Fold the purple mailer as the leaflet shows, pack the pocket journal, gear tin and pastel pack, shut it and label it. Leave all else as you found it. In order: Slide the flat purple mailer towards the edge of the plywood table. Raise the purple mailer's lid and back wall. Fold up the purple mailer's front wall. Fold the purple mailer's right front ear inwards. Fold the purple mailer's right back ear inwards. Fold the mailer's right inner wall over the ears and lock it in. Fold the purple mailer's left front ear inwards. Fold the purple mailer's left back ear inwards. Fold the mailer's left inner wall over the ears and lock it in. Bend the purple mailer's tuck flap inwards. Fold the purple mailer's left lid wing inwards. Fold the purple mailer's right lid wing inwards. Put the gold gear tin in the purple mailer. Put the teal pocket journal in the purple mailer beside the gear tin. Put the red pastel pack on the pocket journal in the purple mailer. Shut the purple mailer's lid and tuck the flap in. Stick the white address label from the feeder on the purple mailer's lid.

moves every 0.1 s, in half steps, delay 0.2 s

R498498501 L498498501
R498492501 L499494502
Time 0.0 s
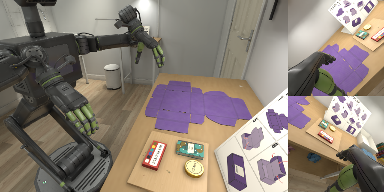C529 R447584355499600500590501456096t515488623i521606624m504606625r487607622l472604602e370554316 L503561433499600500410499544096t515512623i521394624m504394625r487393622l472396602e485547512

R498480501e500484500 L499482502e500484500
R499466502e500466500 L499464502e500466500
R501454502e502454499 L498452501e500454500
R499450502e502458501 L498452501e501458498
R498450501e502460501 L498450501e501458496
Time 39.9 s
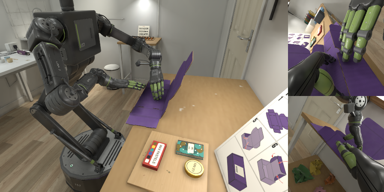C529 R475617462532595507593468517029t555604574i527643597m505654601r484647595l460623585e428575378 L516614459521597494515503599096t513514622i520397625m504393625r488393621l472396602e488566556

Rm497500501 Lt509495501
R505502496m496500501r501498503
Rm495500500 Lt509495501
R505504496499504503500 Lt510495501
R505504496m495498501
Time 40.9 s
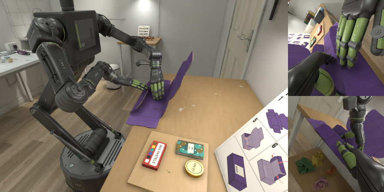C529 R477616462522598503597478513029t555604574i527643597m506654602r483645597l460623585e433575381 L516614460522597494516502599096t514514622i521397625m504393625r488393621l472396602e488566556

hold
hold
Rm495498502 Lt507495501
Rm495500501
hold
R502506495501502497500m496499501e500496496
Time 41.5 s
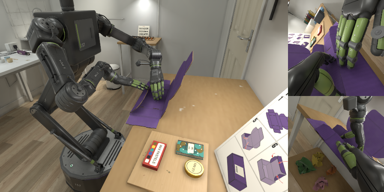C529 R477616463522598503597478513029t555604574i527643597m504654601r483645597l460623585e433575381 L516614460522597494515503599096t514514621i521397625m504393625r488393621l472396602e488566556

R487512495504492479500m496499500
R467516494508480457500m497499500
R451510477509474459500m498499501
R447498453506474474500m500498503
R457478425502478495500e425412415 Lt506495501
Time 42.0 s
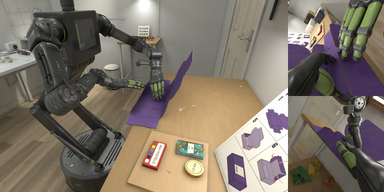C529 R471617461544589511586455524029t555604574i527643597m501653602r483645597l460623585e421575373 L516614460521597494515503599096t514514621i521397625m504393625r488393621l472396602e488566556

R474460402498482512500m502500500e428376413
R504454392493488520500m503501499e434366430
R530458392490494524500 Li501511502
R544462403492496523500m502501499
R546466413491498521500
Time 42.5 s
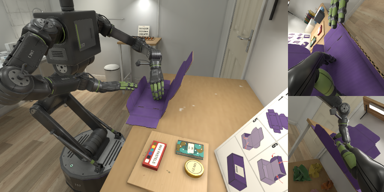C529 R467609438536592515584461537029t555604574i527643597m503653603r483645597l460623585e405551356 L516614459521597494515503599096t514513621i521397625m504393625r488393621l472396602e488566556

R550468423489500520500
R558468432483506522500 Li502512503
R567466433479512526500
R576464433473514529500e576438511 Le494508502
R584462432469514530500 Li502511502
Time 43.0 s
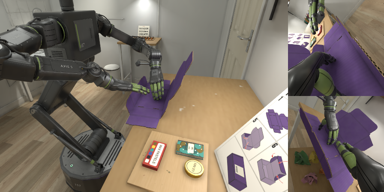C529 R482599413515599501591486539029t555604574i527643597m504653602r483645597l460623585e403528352 L516614459521598494515503599096t514513621i520398625m504393625r488393621l472396602e488566556

R563470454477512523500
R526486485489506511500
R504496498 Lt505495501
Li502511503
hold
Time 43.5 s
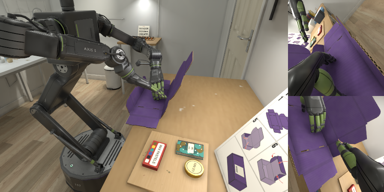C529 R494594403497599485594507532029t555604574i526643597m504653602r483645597l460623585e417518356 L516614459521598494515503599096t515513621i521398625m504393625r488393621l472396602e488566556

hold
hold
R500500504 Lt504496501
hold
hold
hold
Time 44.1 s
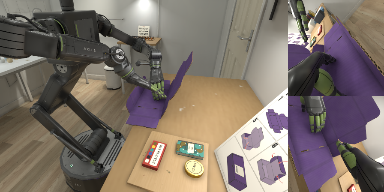C529 R494594403498599485594507532029t555604574i526643597m504653602r483645597l460623585e417518356 L516614459521598494515502599096t514513621i521398625m504393625r488393621l472396602e488566556

hold
Li502510502
hold
hold
hold
hold
Li502511502
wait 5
Rt510492504i499496505m500498502r500499501
Rt523467520i498486514m500489510r501494506l501499502
Rt514438538i496472523m500476518r502488511l504496505
Rt480415545i496471521m500464519r504473519l507489511
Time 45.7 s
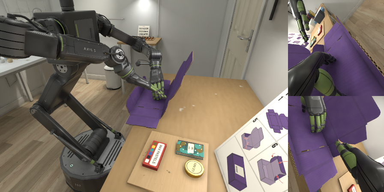C529 R493594403498599485594507532031t561600577i526641600m504652603r483644598l460623585e418518356 L516614459521598494515503599096t514513622i521398625m504393625r488393621l472396602e488566556

Rt442414530i497480512m500467513r504473517l509488512
Rt449447514i498488506m499479506r502479511l508487511
Rt466471499m499490501r501487505l505491507
Rt487489497m500496500l502496503 Li503511503
Rl501498501
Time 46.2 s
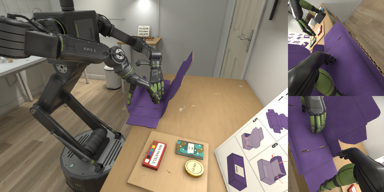C529 R493594403498599485594507532096t521494625i521607624m504608626r487610620l471606601e418518356 L516614459521598494515503599096t514513622i521398625m504393625r488393621l472396602e488566556

hold
Rt499502500i500497501m500497500r500497500l500499501
R484502498516498496500 Li502511502
R459508496538494488500t500503501i500497501m500499500l500499501
R449510493546492485500t500505501i500496501m500499500r500497500
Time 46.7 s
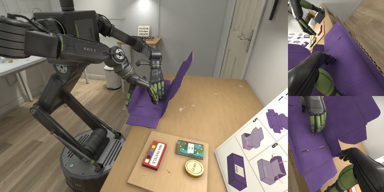C529 R493594403498599486594506533096t515490623i521605624m504605625r488605621l472602604e418518356 L516614459521598494515503599096t514513622i521398625m504393625r488393621l472396602e488566556

R456508495541494485500t500502501i500497501m500497500
R464508498536494487500
R469508498532496489500t500502500i500497500m500495500r500496500l500499500e441524499 Li502512503
R475506498527496491500t500507501i500497500m500499500e451524501 Le494510502
R477506497523496492500t500502499m500497500 Li502511503
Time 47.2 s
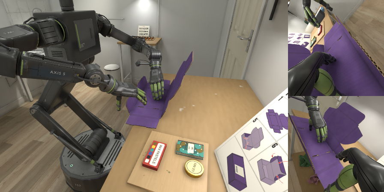C529 R481596403512596527591479535092t515493625i521600626m504601625r488601621l473598605e391527352 L516614459521598494515503599096t514513622i521398625m504393625r488393621l472396602e488566556

R480504498521496493500t500506501i500498500m500497500 Li502511502
R480504500521496493500t500498499i500500499m500498500
R483504501518498492500i500501500
hold
Li502512503
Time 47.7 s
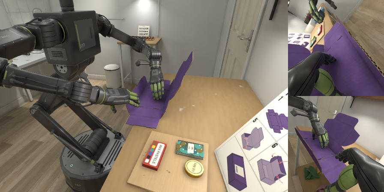C529 R475598402518587545588465532085t515497625i521597625m504598625r488598621l473595607e383531352 L516614459521598494515503599096t514513622i521398625m504393625r488393621l472396602e488566556

Re501504502
Re494512502 Le494510502
Li502511502
hold
R503498501502500499500e497502503
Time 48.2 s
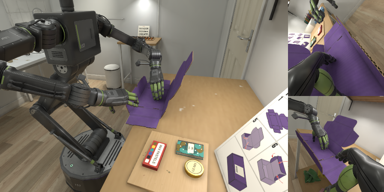C529 R475598403518587546588465532087t515496624i521598626m504598625r488598621l473595607e382532352 L516614459521598494515503599096t514513622i521398625m504393625r488393621l472396602e488567556

Re494510502 Le492508501
Li502512503
hold
Re494510502 Le494508502
Li502511502
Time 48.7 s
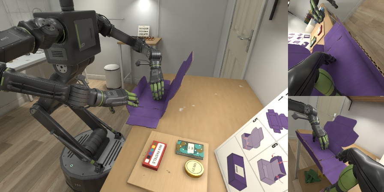C529 R475598402519587547588464531087t515496624i521598626m504598625r488598621l473595607e381533353 L516614459521598494515503599096t514513622i521398625m504393625r488393621l472396602e488567556

Re493512503
hold
Re494510502
Li502512503
Re491518504
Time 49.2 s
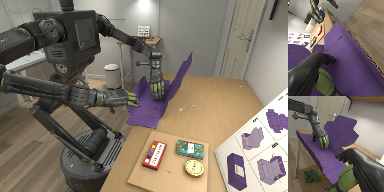C529 R475597403519587547588464531087t515496624i521598626m504598625r488598621l473595607e380536353 L516614459521598494515503599096t514513622i521398625m504393625r488393621l472396602e488566556

hold
Re491516504 Li503511502
Re490524507
Re489532509
Re487532510
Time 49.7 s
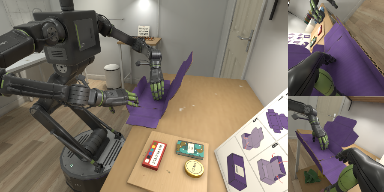C529 R475598403518587547588464532087t515496624i521598626m504598625r488598621l473595607e378541355 L516614459521598494515503599096t514513622i521398625m504393625r488393621l472396602e488566556

Re488536512 Li502512503
R501500502t500503500i500498499m500498500r500497500l499501500e485542515
R483506501519496494500t500506501i500499500m500499500e463574535
R461512499542494487500t500504500i500499500m500498500r500497500l499499501e442614568 Li502511502
R452516501553494482500t500505500i500498500r500497500e446624588
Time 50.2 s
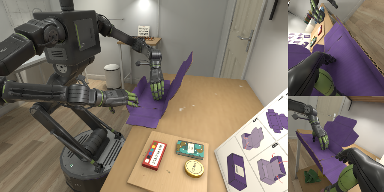C529 R474598403519584551587461530083t515499624i521597625m504596625r488596621l473596607e372554360 L516614459521598494515503599096t514513622i521398625m504393625r488393621l472396602e488566556

R457516507553492482500t500512501i500493501m500496500r500495500l500497501e468604583
R471514514543498493500t499503500i500496500m500495500r500495500l500498501e482560555
R484512518532508508500t499503500i500497500m500495500r500494500l500497501e482522529 Li502512503
R493510518525512518500i500498499m500495500e480504515
R494510522523512518500t500503499i500497499m500495500r500495500l500496500e481502512 Li502511503
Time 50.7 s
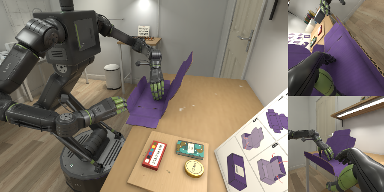C529 R464601405526555580582444512070t515507625i521591626m504592625r488590621l473590609e363576376 L516614459521598494515503599096t514513622i521398625m504393625r488393621l472396602e488567556

R496510526523512518500t500503500i500496500m500495500l500497500
R499510529523512518500t500504500i500494500m500495500r500495500l500496500
R501510528523512518500t500504500i500494500m500495500l500497500 Li502510502
R499510529521512519500t500504500i500495500m500495500r500495500l500495500
R499512529520512517500t500504500i500495500m500495500r500496500 Li502509502
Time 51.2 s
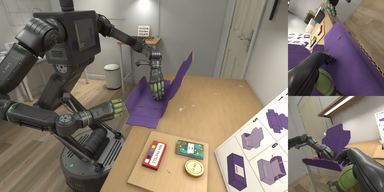C529 R462603412528539588591461489058t515511624i521584625m504584625r488583621l473584609e357577381 L516614459521597494515503599096t514513622i521398626m504393625r488393621l472396602e488567556

R499512529522512517500t500503500i500497500m500499500r500495500l500496500e484512529
R499510529523512518500t501513498i500493499m500497499r500496500l500497500e482512529
R501510528520512517500t500501500i500498500m500499500 Li502510502
R520506517514508512500t501511499i500493500m500495500
R545502505t500497501i500499501m500499501
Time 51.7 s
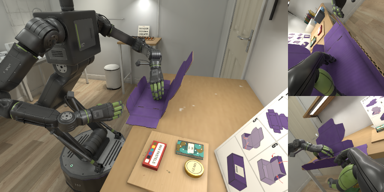C529 R461606420533525591594481471042t515521624i521577625m504579625r488576621l473578609e353579387 L516614459521597494515503599096t514513622i521398625m504393625r488393621l472396602e488567556

R564500497501498502500t500505500i500497500m500499500 Lt505496501
R572498496498496501500t499495500i500501500m500499500 Li503511502
R566498507498496501500
R558498519498496501500t500496500m499500500 Li502512503
R537500536e538510493 Li502513503
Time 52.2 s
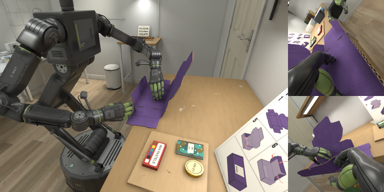C529 R475606420532524592594483472039t515521624i521574625m504575625r488576621l473578609e364583384 L516614459521597494515503599096t514513622i521398625m504393625r488393621l472396602e488567556

R517500551t500503500i500497500m500497500r500497500l500497500e517508499 Li502512503
R517498556502500504500t500506500i500497500m500499500r500495500l500495500e517504499 Li502510502
R527496554503502507500t501515497i500492499m500496499r500494500l500494500e532500489
R532496550503504512500t502523494i500488497m500494498r500494500l500495500e541490474
R529496544504504516500t501513497i500493499m500496499e547480463
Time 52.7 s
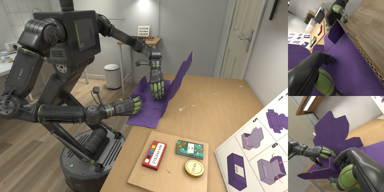C529 R484606433530523592595486472032t515525624i521570625m504573625r488572621l473573609e375586381 L516614459521597494515503599096t514513622i521398625m504393625r488393621l472396602e488566556

R520496526503502512500t501510498i500494499m500496500r500496500l500496500e533482471 Li502511503
R508498509t501506499i500495499m500496500r500496500l500496500
Rt501508499i500493499m500495500r500496500l500495500
Rt501509498i500494499m500495500r500497500l500496500
Rt501510497i500494499m500496500r500497500l500496500 Li502510502
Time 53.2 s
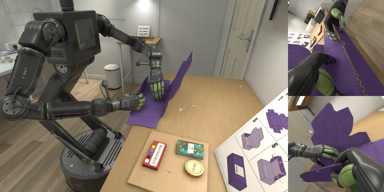C529 R488605439530524592595495470011t516537621i520561623m504566624r488565621l472568609e382583376 L516614459521598494515503599096t514513622i521398626m504393625r488393621l472396602e488567556

Ri500493498m500496499r500497500l500497500 Li503509502
Rt500504499i500497499m500500499r500499500l501500500
Rt500499500i500501500m500503500r500503500l500503500
Rt500497500i500503500m500505501r500505500l500505500
Ri500502500 Li502509502
hold
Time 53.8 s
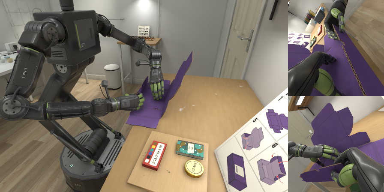C529 R488605439530524592595495470009t515538622i521561624m504563623r488563621l473565609e382583376 L516614459521597494515503599096t514513622i521398625m504393625r488393621l472396602e488567556

Rt500499500i500501500m500501500r500502500l500502500
R498500486m500501500
R496500465t500499500i500502500m500502500r500502500l500503500
R496502450t500492501i500508501m500506501r500506500l500507500
R495502441499500498500t500491502i500508501m500504501r500504500l500504500 Li502510502
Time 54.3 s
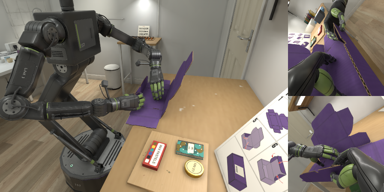C529 R487605437530524592595494471017t515533622i521564624m504566624r488567621l472569609e380583376 L516614459521598494515503599096t514513622i521398625m504393625r488393621l472396602e488567556

R487502427496498491500t500486502i500509501m500507501r500506500l500506500
R477504414495496483500t500487501r500504500e468510522
R511498417499498492500t500494500 Li502511502
R562490430504500509500t499500500
R592486441506500519500t500503500 Li502512503
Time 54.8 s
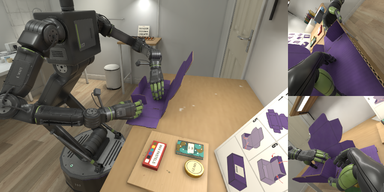C529 R484606417531524592595486472044t515516625i521575625m504574625r488575621l472577609e376583378 L516614459521597494515503599096t514513622i521398625m504393625r488393621l472396602e488567556

R600486445505502522500
R600484445505504522500
R598484445505504522500 Li502510502
R568488465503502516500
hold
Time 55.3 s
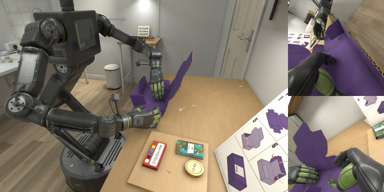C529 R509602400527523593596505471042t515518624i521575625m504575625r488576621l472578609e402578371 L516614459521598494515503599096t514513622i521398625m504393625r488393621l472396602e488566556

R503498501e500494494
Re498494494 Li502511502
hold
Li502511503
hold
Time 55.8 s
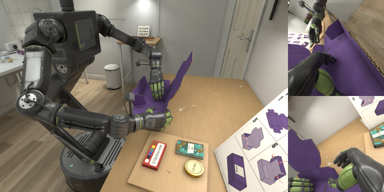C529 R514601397527524593595510470042t515518624i521575625m504575625r488576621l472578609e406576370 L516614459521598494515503599096t514513622i521398625m504393625r488393621l472396602e488566556

hold
Li502510502
hold
Li502509502
hold
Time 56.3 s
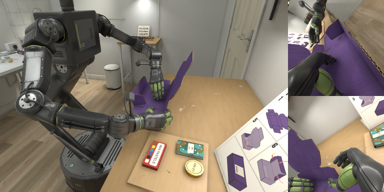C529 R514601397527524593595510470042t515518624i521575625m504575625r488576621l472578609e406576370 L516614459521598494515503599096t514513622i521399626m504393625r488393621l472396602e488566556

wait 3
R545498489 Li501510502
R588498478499500498500
R601494481499496498500
R594494486498494501500
R569498508498496501500
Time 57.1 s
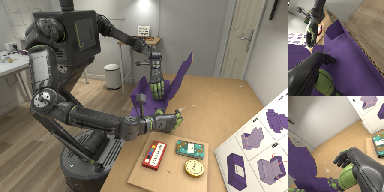C529 R529601394526524594596509472042t515518624i521575625m504575625r488576621l472578609e423576375 L516614459521598494515503599096t514513622i521398625m504393625r488393621l472396602e488566556

R537512532498496501500
R512522545
R499522548
R474518537500506500500e448528485
R447510524500512500500
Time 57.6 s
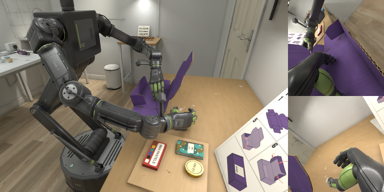C529 R539604402522524594596509475042t515518624i521575625m504575625r488576621l472578609e435575383 L516614459521598494515503599096t514513622i521398625m504393625r488393621l472396602e488566556

R432504518
R433498522
R444498528503500501500
R460500534t499499500
R484500539500500500500
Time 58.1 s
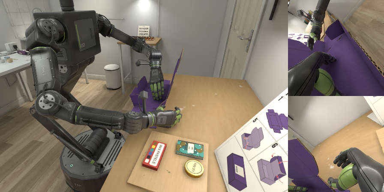C529 R523605408528524593595509470041t515519624i521575625m504575625r488576621l472578609e413580375 L516614459521598494515503599096t514513622i521398625m504393625r488393621l472396602e488567556

R507500543 Li502510502
R524498542t500498500
R532498539t500503500i500497500m500497500r500497500l500497500
R517500541498500496500t501506500i500498500m500499500r500496500l500496500 Li502511503
R498498546497498493500t501516497i500493499m500496499r500495500l500495500e499508509
